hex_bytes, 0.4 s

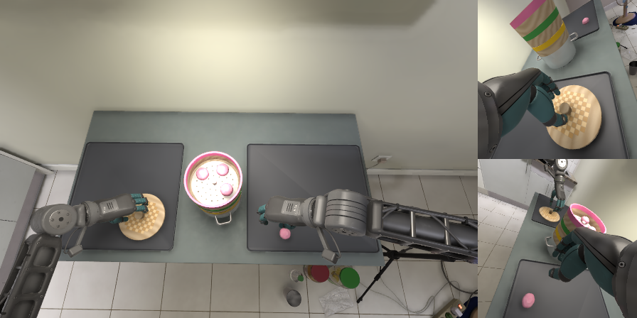R 97 641 64, -3 99 -10, -94 0 34, 28, tips 15 25 125, 24 69 126, 7 68 125, -10 40 66. L -334 742 99, 0 100 0, -87 0 -49, 47, tips 15 -15 124, 21 -78 125, 3 -77 125, -12 -78 122. Base. Head 0 69. Camera 818, 0 93 36, 100 0 0

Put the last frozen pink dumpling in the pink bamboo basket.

7AF5FBB0B8247FE6A76B98007E380180283A802802849801800800800800800800800800800821800800800800800800800800800800800800800800800800800
